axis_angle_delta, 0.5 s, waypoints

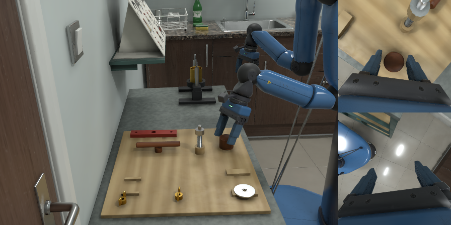R 307 -412 851, 15 1 -99, 72 -69 10, 94. L 376 317 854, 31 26 -92, 64 -77 0, 61. Base. Camera 340 1360 1408, 19 -89 -40, -98 -19 -4

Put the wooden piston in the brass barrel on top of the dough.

right position: 0.0 0.0 0.0
left position: 0.0 0.0 1.0; gripper: 3.8
base: 0.0 0.0 0.0
